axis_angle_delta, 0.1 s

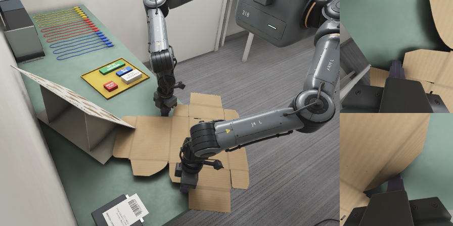R 461 -79 832, -1 -1 -100, 26 -97 1, 0. L 595 262 834, 13 0 -99, -61 -79 -8, 0. Base. Camera 891 580 1622, -41 -59 -70, -84 54 3

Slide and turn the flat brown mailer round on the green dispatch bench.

right position: 0.4 0.1 -0.1; rotation: 0.04 -0.82 -0.57 0.6; gripper: 0.5
left position: -0.1 -0.1 -0.2; rotation: -0.54 0.81 -0.23 0.2; gripper: 0.0
base: 0.0 0.0 0.0
